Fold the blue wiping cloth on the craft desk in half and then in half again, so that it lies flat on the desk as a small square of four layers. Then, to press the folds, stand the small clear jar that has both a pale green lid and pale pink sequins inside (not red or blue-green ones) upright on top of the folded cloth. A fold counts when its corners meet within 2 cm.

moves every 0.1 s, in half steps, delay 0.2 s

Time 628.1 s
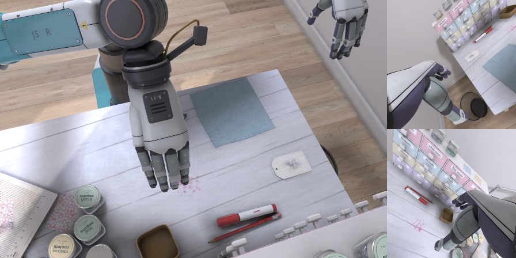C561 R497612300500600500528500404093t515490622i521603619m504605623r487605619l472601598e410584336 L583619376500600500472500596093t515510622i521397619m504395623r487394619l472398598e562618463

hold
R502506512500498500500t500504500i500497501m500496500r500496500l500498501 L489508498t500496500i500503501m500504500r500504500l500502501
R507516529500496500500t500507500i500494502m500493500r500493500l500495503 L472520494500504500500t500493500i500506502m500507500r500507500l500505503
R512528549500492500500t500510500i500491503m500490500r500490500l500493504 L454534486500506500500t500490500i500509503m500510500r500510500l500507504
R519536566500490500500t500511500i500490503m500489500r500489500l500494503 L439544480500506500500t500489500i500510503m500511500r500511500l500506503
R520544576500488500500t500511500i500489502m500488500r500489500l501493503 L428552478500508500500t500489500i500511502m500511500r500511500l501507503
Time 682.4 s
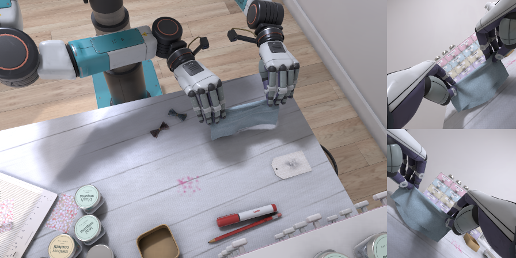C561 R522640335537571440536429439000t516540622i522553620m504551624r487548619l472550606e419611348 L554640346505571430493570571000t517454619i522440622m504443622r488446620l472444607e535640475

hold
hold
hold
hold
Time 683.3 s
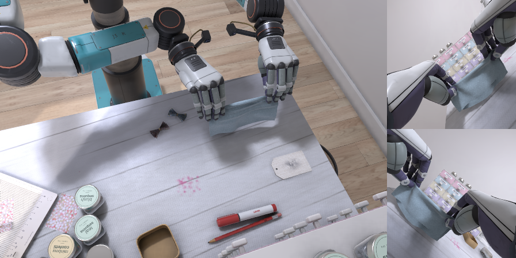C561 R521638338527580447543440432000t516540622i522553620m504551624r487548619l472550606e421609347 L552638349509580441495560580000t517454619i522440622m504443622r488446620l472444607e534642472

R495486521524504523500 L491486523533498498500e536484478
R492490524528502517500 L492490524533498502500
R493492526530500512500 L492494524533500507500
R491496527532500511500 L493496526533500509500
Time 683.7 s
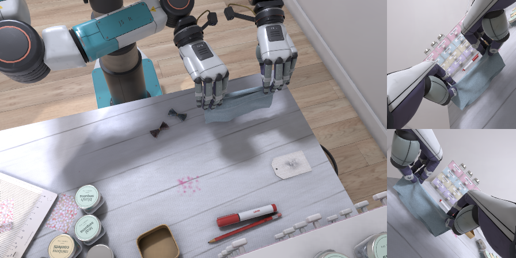C561 R520636343513591460549459423000t516540622i522553620m504551624r487548619l472550606e425606347 L551636354512591460494541591000t516454619i522440622m504443622r488446620l472444607e538640468

R491498527532500511500e504500500 L493498526532500511500
R491498527531500509500e504500500 L491498527532500511500
R493498526533500509500e503504503 L491500527533500509500
R491500527534500511500e504506505 L493500526533500509500
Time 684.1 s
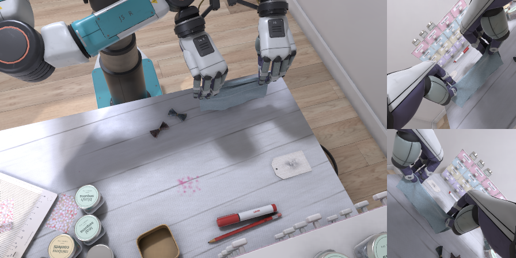C561 R518636350505598483552483416000t516540622i522553621m504551624r487548619l472550606e426607348 L549636360505598483492517598000t516454619i522440622m504444622r488446620l472444607e548634464

R490500525531500509500 L493500526531500509500
R493500522529500508500 L494498524529500508500
R495500519524500508500e504496499 L495498519524500508500
R496500512e502490495 L498500511
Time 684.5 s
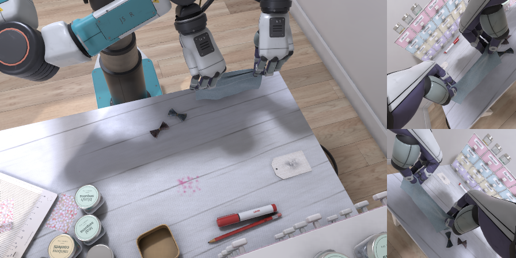C561 R515636357497599510552510415000t516540622i522553621m504551624r487548619l472550606e427608349 L547636368497599510492490599000t516454619i522440622m504444622r488446620l472444607e557627457

R497498503504500500500e499494496
R498498501
hold
R500500500
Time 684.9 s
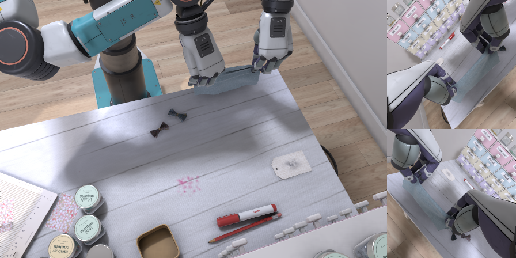C561 R515636359495598517552517416000t516540622i522553621m504551624r487548619l472550606e427607348 L547636369495599515492484598000t516454619i522440622m504444622r488446620l472444607e558626456

hold
L498498501
hold
hold
hold
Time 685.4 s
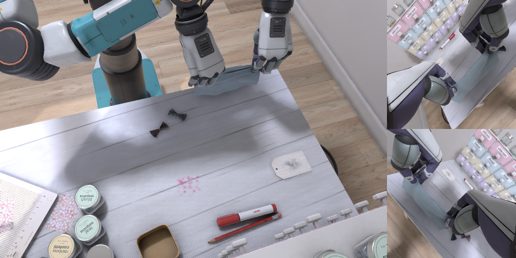C561 R515636359495598517552517416000t516540622i522553621m504551624r487548619l472550606e427607348 L546636369495599515492484598000t516454619i522440622m504444622r488446620l472444607e558626456

hold
hold
hold
hold
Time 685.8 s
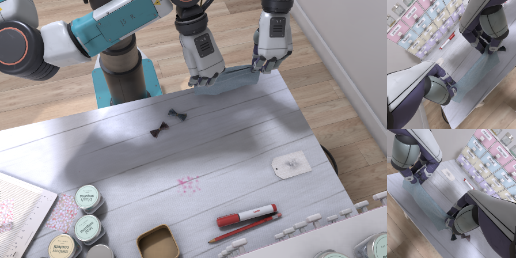C561 R515636359495598517552517416000t516540622i522553621m504551624r487548619l472550606e427607348 L546636369495599515492484598000t516454619i522440622m504444622r488446620l472444607e558626456

hold
R503516490 L503516490
R505534479 L507534478503500501500
R508540469503500501500 L510540470505502502500
R510536464506500504500 L511536466507502502500
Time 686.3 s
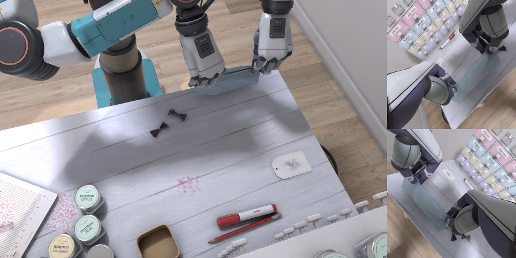C561 R515639357495599517552517416000t516540622i522553621m504551624r487548619l472550606e427608349 L547639368495599516492484598000t516454619i522440622m504444622r488446620l472444607e557627455

R512530459510500505500 L510530460510500503500
R513524455512500504500 L514524454512500504500
R513520450512500504500 L517520451514500503500
R515518449514500503500e515486499 L517518449514500503500
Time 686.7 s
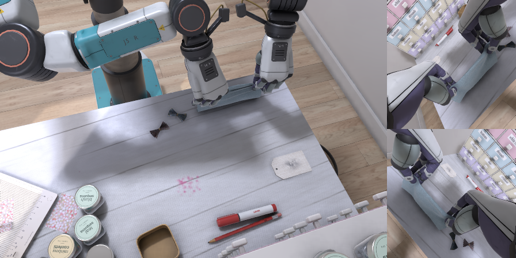C561 R517646350493597521551522417000t516540622i522553621m504551624r487548619l472550606e427609349 L549645361493597521493478597000t516454619i522440622m504444622r488446620l472444607e557627449

R515520449514500503500e518476495 L515520449515500505500
R515522449514500503500e521470494 L513524450515500505500
R513524456512500504500e524468495 L513524455512500504500
R511524462510500503500e525470497 L511524462510500503500
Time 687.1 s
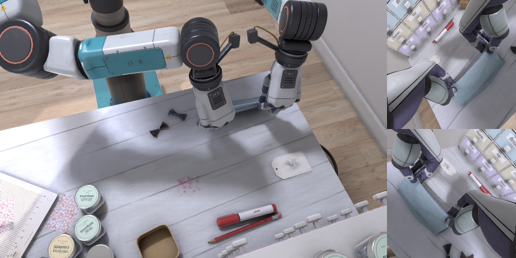C561 R521650339490594532550532420000t516540622i522553621m504551624r487548619l472550606e430606349 L552650350490594533494467594000t517454619i522440622m504444622r488446620l472444607e557626434

R509520469507500502500e521474498 L510520470506500500500
R508516476504502500500e517478500 L509516477504500499500
R503508486e508488499 L504508488
L500502496
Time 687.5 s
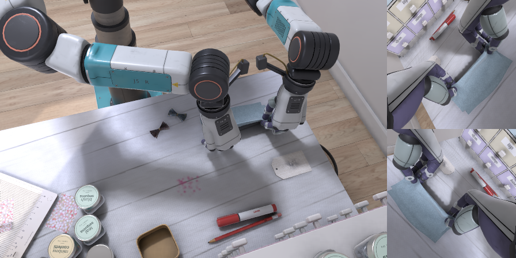C561 R523656331487591539550540423000t516540622i522553621m504551624r487548619l472550606e436600349 L555655342488591541495459591000t516454619i522440622m504444622r488446620l472444607e554624422

hold
hold
R499498503 L498498505
R498496505e498490494 L497496510
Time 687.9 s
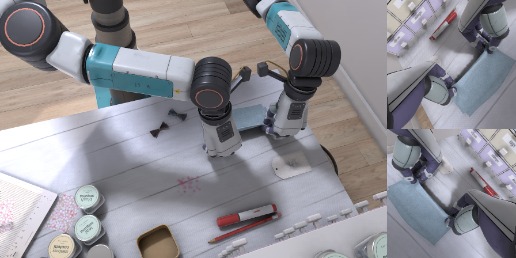C561 R524657329488591540549541423000t516540622i522553621m504551624r487548619l472550606e437598348 L555657340488590541495458591000t516454619i522440622m504444622r488446620l472444607e554624420

R498496505e497484493 L498494511
R498496505e498488494 L498494511
R498496505e497494497 L497496510
R498496505 L497496510
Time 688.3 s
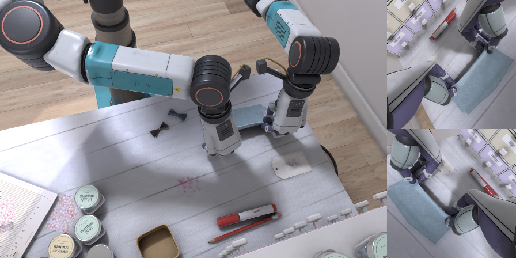C561 R524656330488591540549541423000t516540622i522553621m504551624r487548619l472550606e436596348 L555656341488591541495458591000t516454619i522440622m504444622r488446620l472444607e554624422

hold
L499498503
hold
hold
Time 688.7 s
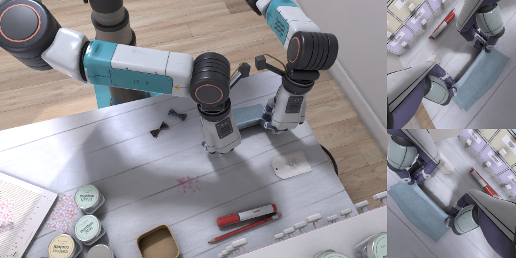C561 R523656331488591540549541423000t516540622i522553621m504551624r487548619l472550606e436596347 L554655343488590541495458591000t516454619i522440622m504444622r488446620l472444607e555624423

hold
R499498498t501517492l500501500 L501500497
R500496496t501509495i499496498m500500498r500506501l499505501 L502500495t500498498i499505499m500499500r499496500l500496501
R502496493t499495499i500508502m500508499r500513501l499512502 L502498495t499511502i499496501m500491501r499488500l500493501
R502496493t499485500i499514502m500517500r499521500l500519502 L502498495t499520503i499490501m500488501r500485500l499486501
R502496495t499482501i499517502r500518500l501517501 L502498493t499521503i500488501m500488501r501489500l500490500
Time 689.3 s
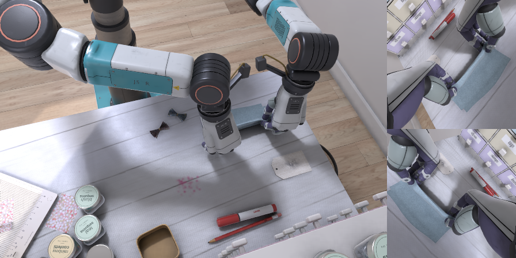C561 R523656330488591540549541423000t516540621i521554621m504551623r487550620l472552607e436595347 L555656342488590541495458591000t516455619i521440622m504443622r487444620l472443608e554624422

R502498495t500486502i500512501m500511500r500513500 L500498494i500491500m500492500r501492500l501494500
R502500495t500494501i500507500m500507500r501505499l501506500 L500500494t499506500i500495500m500496500l501494500
R502498495t500499500i500502499l501504500 L500500496t500502500
R502498495 L502498495i500500499
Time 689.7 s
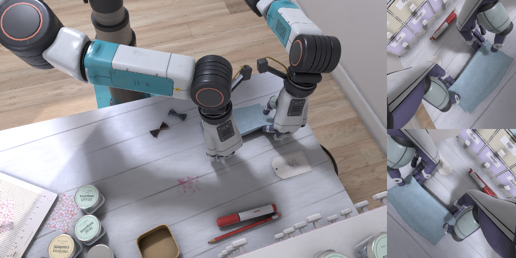C561 R524655328488591540549541423030t515524622i521570624m504568623r487571620l472570608e437595348 L555655341488590541495458591031t515475622i521429624m504430623r488430620l472431608e554624421

Rl500501500 L500498496
hold
hold
hold
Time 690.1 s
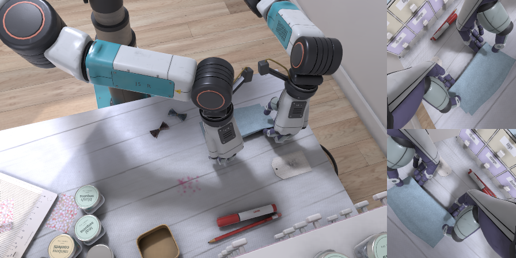C561 R524655328488591540549541423032t515524622i521571623m504571623r488571619l473573608e438595348 L555656340488590541495458591032t515476622i521429623m504429623r488428620l472427608e554624420

hold
hold
L501498502
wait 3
R497480497490498497500 L498478501489498498500
R492460495480498493500 L498460501479498495500
R481454496473496491500 L496460506472500494500
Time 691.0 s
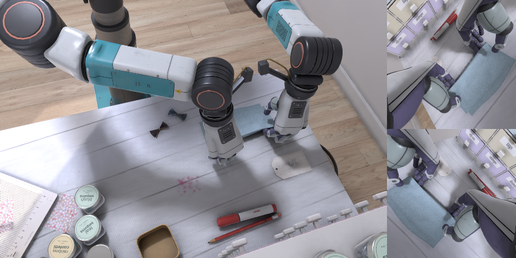C561 R524655328488591539549540423032t515524622i521571623m504571623r488571619l472573608e436594347 L555655340488591540495459591032t515476622i521429623m504429623r488428620l472427608e554624422

R475464497470492490500 L495470508469500491500
R471470498470488490500 L494474513469500491500
R468470501472488489500e442486477 L493474515471500492500
R470474501474488488500e448486481 L492478514474500493500
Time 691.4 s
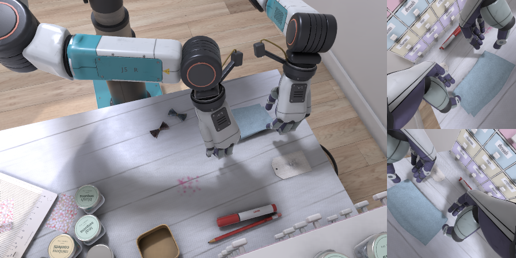C561 R521648326492597522554522419032t515524622i521571623m504571623r488571619l472573608e428592343 L555648340493597522493478597032t515476622i521429623m504429623r488428620l472427608e556625429

R477480500477490491500 L494482511478500493500
R485488501488496496500 L497490508488500496500
hold
R500500500500500500500 L500500500
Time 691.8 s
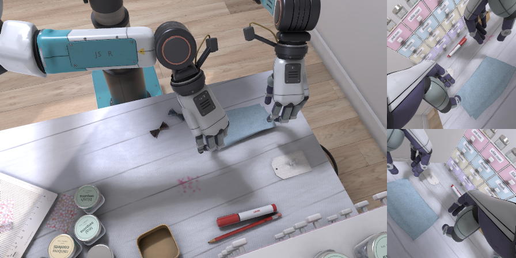C561 R515642325500600500562500422032t515524622i521571623m504571623r488571619l472573608e416589339 L553643342499600501492499600032t515476622i521429623m504429623r488428620l472427608e556628441

hold
hold
Lt500503501i501495501m500498501r500501499
Lt500513502i501485500m500489502r500510496l501504500
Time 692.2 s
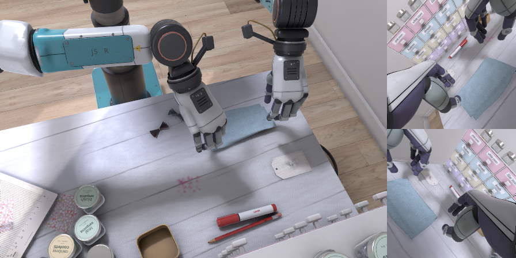C561 R515642325500600500562500422032t515524622i521571623m504571623r488571619l472573608e416590339 L553643342499600500492500600032t515476622i521429623m504429623r488428620l472427608e556628441

Lt500525502i502475498m501477502r501527483l504521495
Lt500527500i502473496m502471500r502533472l508535480
Li502481496m502476498r503529468l508534469
Lt500513498r503516474l505521469
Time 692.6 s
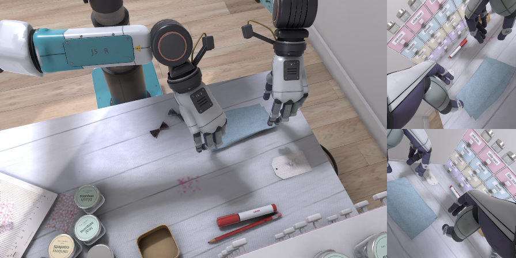C561 R515642325500600500562500422032t515524622i521571623m504571623r488571619l472573608e416590339 L553643342499600500492500600065t515493624i522410622m504414625r488446611l475439607e556628441

Ll502506481
Lt500504499l502501491
Lr500501496l502501496
Rt500496501i501505501m500502500 Lr500500498l501501498
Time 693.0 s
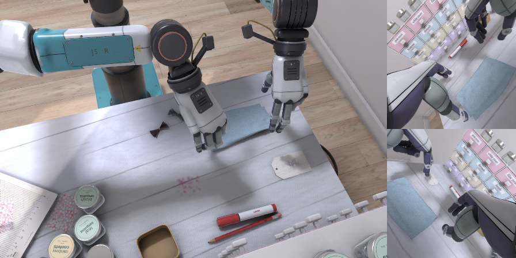C561 R515642325500600500562500422032t515524622i521571623m504571623r488571619l472573608e416590339 L553643342499600500492500600093t515510622i524397619m506395623r492469580l481467573e556628441

Rt500486502i501515500m500510501r500489496l501496500 Ll501501498
Rt500475501i502524498m501522501r501477487l504479495
Rt500473500i502527496m502529500r503465471l508465480
Rm502525499r503471465l508466469
Rt500487498r502484477l505481471
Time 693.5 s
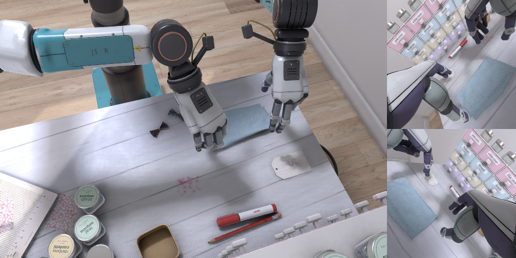C561 R515642325500600500562500422065t515507624i522589622m504585625r488556612l475561607e416590339 L553643342499600500492500600093t515510622i524397619m506395623r492469578l482468571e556628441

Ri501503499r501495489l503492480
Rr500499497l502498491
R496498500t500501500i500499501m500498500r500498494l502499495 Lt500498500i500501500m500502500
R479498491500496500500t500506500i500495501m500495499 L496502500498512501500t500495500i500504501m500506500
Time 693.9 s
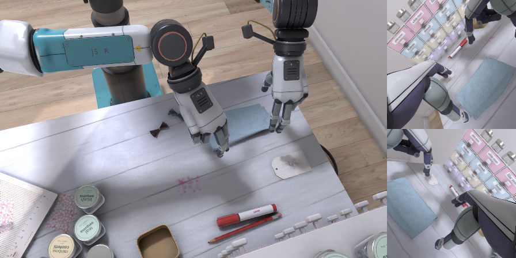C561 R515642325500600500562500422093t515491622i523603619m506605623r491533584l480534576e416590339 L553643342499600500492500600093t515510622i524397619m506395623r492469578l482468571e556628441

R461500483500492500500t500509500i500492502m500491499 L489504500498526501500t500491500i500508502m500509500
R447500479500492500500t500511500i500491503m500490500 L485506501499532498500t500490500i500509503m500511500
R443500479500490500500t500511500m500489500 L485506501499534498500t500489500i500507502m500511500
R442498477500490500500t500505500i500493502m500494500e435490493 L485506501500534500500t500489500i500507502m500511500
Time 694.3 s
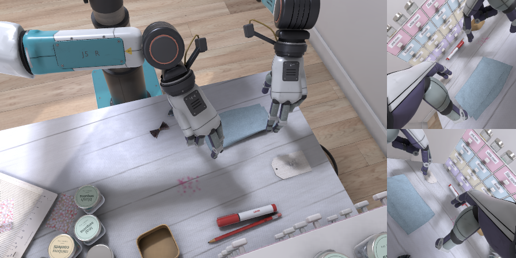C561 R509642322500600500565500424086t515497622i524597621m506599623r491531579l482533571e408590337 L552644342499600500505500600087t515504622i524402621m506402623r492469578l482468571e557627442

R441500475500490500500t500504500i500497501m500495500e437488496 L485506499500534500500t500489500i500509501m500511500
R441500475500490500500t500503500i500495501m500496500e438492500 L485506499500536500500t500491500i500511501m500512500
R440500478500490500500e439492502 L485504501498536501500t500493500i500511500m500512500
R439500476500490500500t500502500i500497500 L485508501501534502500t500494500i500511500m500512500
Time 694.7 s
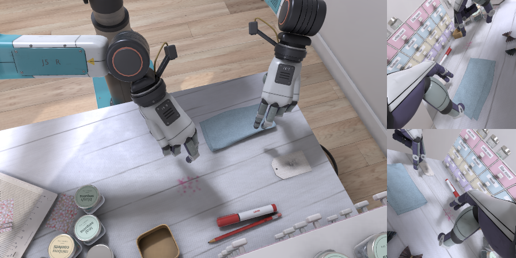C561 R498642318500600499570500428071t515504622i524591623m506591623r491531579l482533571e397588336 L549645342500600500527500596065t515492622i524410623m506414623r492469579l482468571e558626441

R441498475502490499500t500505500i500498500m500497500r500500498l500500499 L485506501500534500500t500495500i500511500m500505500
R441498475503490501500t500499500i500501500m500499500r500500499l501500500 L485506501500534500500t500494500i500505500m500504500
R440500478501490502500t500501500i500499500m500498500 L485508501500534500500t500493500i500505500
R442500477500490500500t500499500i501500500m500501500l500500501 L485506499500534500500t500503500i500501500m500501500
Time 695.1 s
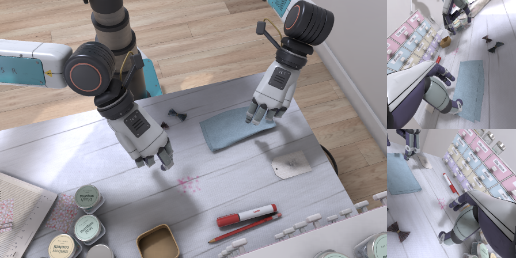C561 R483642312500600500576500435063t515509622i524587623m506586623r491531578l482533570e380586338 L546647342500600500555500584042t515483622i524426623m506427623r492469579l482468571e559624437

R442500477500490500500i500499500l500500501 L485506499500536500500t500496499i500506500m500505499r500501498l501500499
R439500476500490500500e450486515 L487506501500536500500t500499500i500501500m501500500r500500499l501500500
R439500476500490500500e453484516 L487508501500534500500i500501500
R441498475500492500500 L487512499500534500500t501489498i499504499m500504499r500500498l501500499
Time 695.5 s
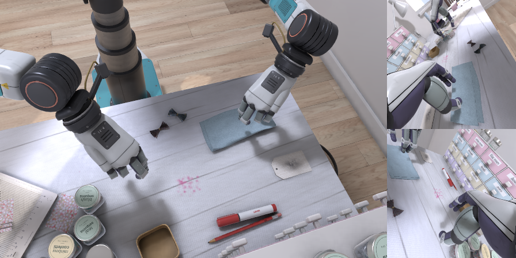C561 R471642307500600500580500440063t515509622i524587623m506586623r491531579l482532570e372585340 L543649342500600500573500568038t515482622i524428623m506429623r492469578l482468570e559623434

R442500477500492500500 L487518499500534500500t500497500i500499500m500499500r499500500l500500501
R442500477500490500500 L489524498500532500500i500499500
R442500477500490500500 L491526499500528500500r500500501
R450500481500492500500 L494528500500516500500
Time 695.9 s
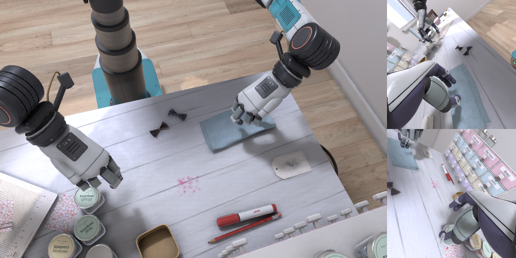C561 R457642301500600500585500447063t515509622i524587623m506587623r491531579l482532570e360582345 L540652342500600500590500544027t516474621i523431623m506431622r491469577l482468570e557623427

R460500485500494500500 L498526501
R479498491500496500500 L500516500500500500500
hold
L500500500
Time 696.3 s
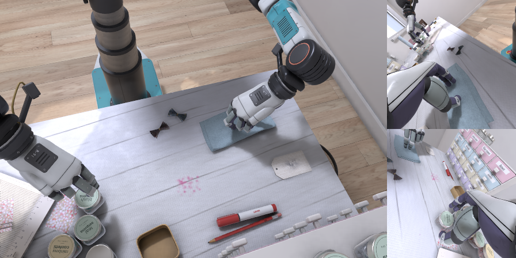C561 R447642297500600500588500452063t515508622i524587623m506587623r491531579l482532570e355582348 L539658342500600500594500534032t515476622i523429623m506429623r492469578l482468571e556624425

hold
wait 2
L501500502
L501504502
L500508500
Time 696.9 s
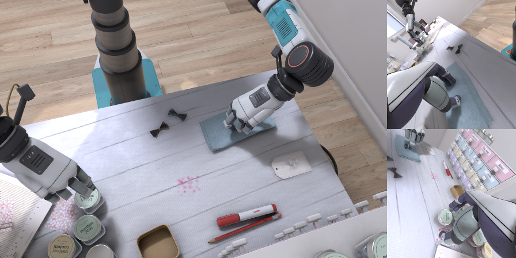C561 R447642297500600500588500452063t515508622i524587623m506587623r491531579l482532570e355582348 L539658342500600500594500535032t515476622i523429623m506429623r492469578l482468571e556624425

L498508501
L498510501
Lt499500500
hold
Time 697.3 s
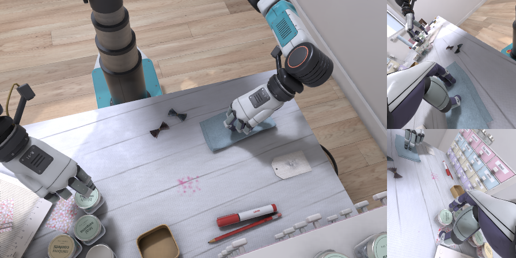C561 R447642297500600500588500452063t515508622i524587623m506587623r491531579l482532570e355582348 L539659342500600499594500535032t516476622i523429623m506429622r492469578l482468571e556624425

hold
Lm500500501
hold
L500508500t499497500i500503500m500502500
Lt500496500i500504500m500505500
Li500504500
Lt500496500i500505500m500504500
Lt500496500m500504500
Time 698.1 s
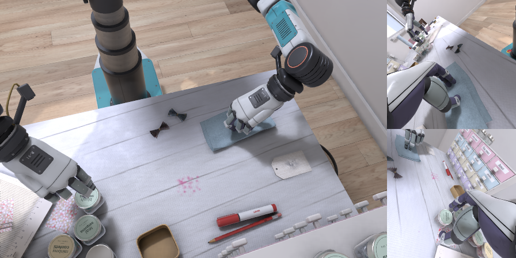C561 R447642297500600500588500452063t515508622i524587623m506587623r491531579l482532570e355582348 L539659341500600499594500535027t515474622i523432623m507432623r492469578l482468571e556624425

hold
Lt500496500
Lt500495499i500503500r500500499l501499500
Lt502485495i499509498m499507497r500501496l501500497
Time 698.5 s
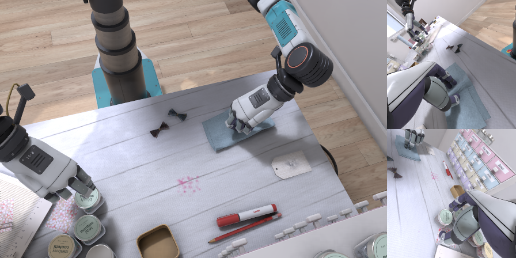C561 R447642297500600500588500452063t515508622i524587623m506587623r491531579l482532570e355582348 L539659341500600499594500535020t515472622i523436623m507436622r492469578l482468571e556624425

Lt503476490i498514496m499512495l502501496
Lt502482493i499511497m499510496r500501496l502501496
Lt501492497i499506498m500504499r500501496l502501496
Lt500497499i500504499m500501500r500501496l501501496
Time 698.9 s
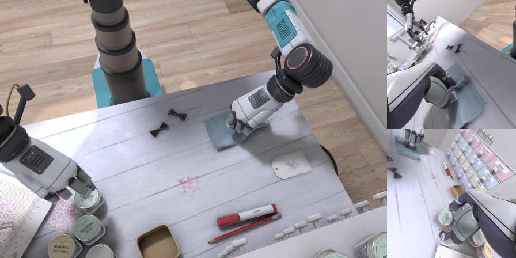C561 R447642297500600500588500452063t515508622i524587623m506587623r491531579l482532570e355582348 L539660341499600499594501534001t516459618i523443622m506443620r492469576l482469568e556624425

Lt499500501i500502500m500500501r500501496l501501496
Lt499502502i500501500m500499501r500501496l501501496
Lt499504502r500501496l501500497
Lt499503502m500499502r500501496
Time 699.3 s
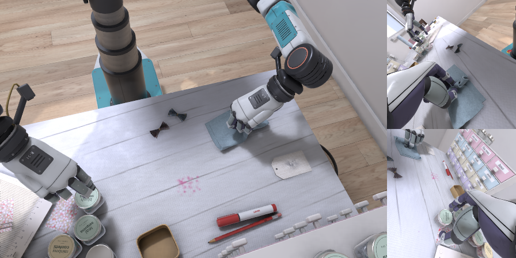C561 R447642297500600500588500452063t515508622i524587623m506587623r491531579l482532570e355582348 L539660341499600499594501535001t516459619i523443622m506443620r492471571l483470562e556624425

Lt499503502r500500497l500499501
Lt500498500i500503499m500501501r500499500l500499503
L501508502t501491497i499506498m500504499r500499499l500499502
Lt501487495i499508498m500507498r500500497l500499499
Ll501500497
Lr500501496
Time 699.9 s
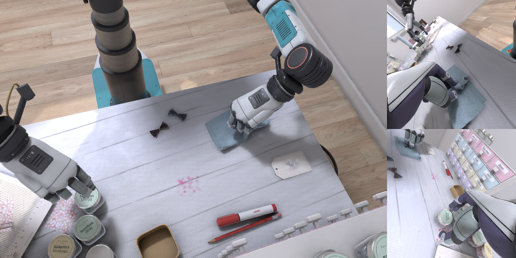C561 R447642297500600500588500452063t515508622i524587623m506587623r491531579l482532570e355582348 L539660341499600499594501534000t516460620i523445621m506445621r492470569l483469562e556624425

Lt501487494i498509497m500506497r499500496l501500498
hold
Lr499500497
Lt501486495
L501492502503500492500m499506498
L505480507508500482500r500500498
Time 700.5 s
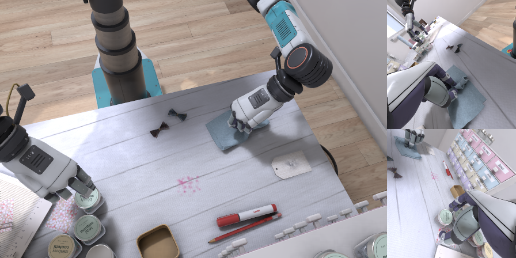C561 R447642297500600500588500452063t515508622i524587623m506587623r491531579l482532570e355582348 L539660341500600499594501535000t516460620i523445621m506446621r492471565l483469557e556624425

L508468510511500472500
L507462512513500467500t501486494i499509497m500507497
L509458512514500465500
L514460514514500465500
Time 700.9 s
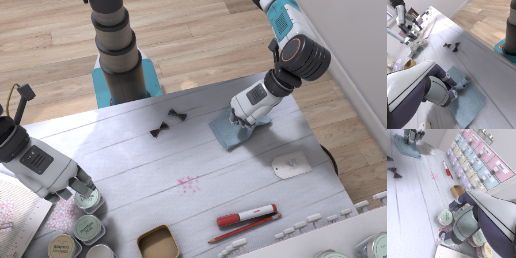C561 R447642297500600500588500452063t515508622i524587623m506587623r491531579l482532570e355582348 L541654343518598507592480534000t516460621i523445621m506446622r492471564l483469557e558620423

L516460515513500467500t501485494i498509497m499507497e516466481
L517462517513502467500e524452484
L519464521512500465500i498509497e529442487
L522466524512500465500m500507497e528442489
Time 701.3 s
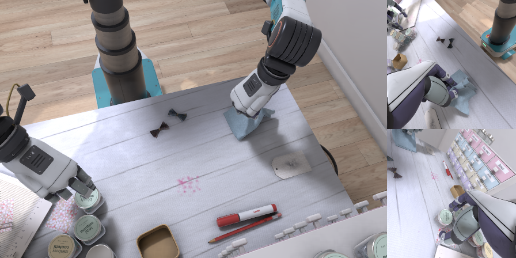C561 R447642297500600500588500452063t515508622i524587623m506587623r491531579l482532570e355582348 L544646346540590515585457531000t517460621i524446621m506446622r492471564l483469557e561615420

L524470523511500468500t501484493i498509497e522448491
L522474519511500472500e516456492
L514482514508500482500m499507497e510470492
L505492507505500492500i498509497e503488497
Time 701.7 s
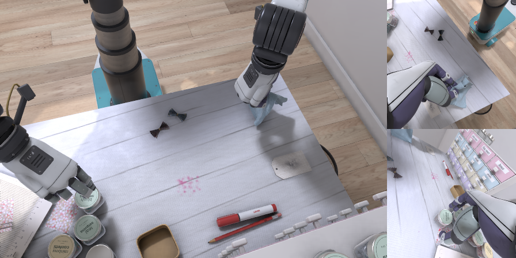C561 R447642297500600500588500452063t515508622i524587623m506587623r491531579l482532570e355582348 L550638351562575523571434526000t517460621i524446621m507447622r492471564l483469557e567603417

L501498502501500497500
Lm499507496
Lt500483493
Li497509497
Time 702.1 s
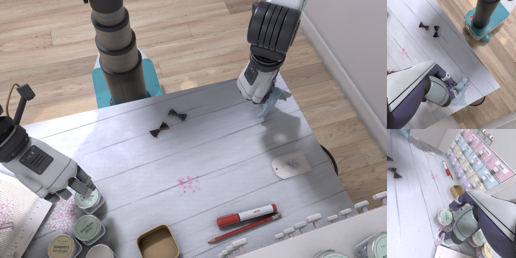C561 R447642297500600500588500452063t515508622i524587623m506587623r491531579l482532570e355582348 L552637353567570525566429524000t517461621i524446621m506448622r492471564l483469557e568599416

hold
hold
Lt501483493
hold
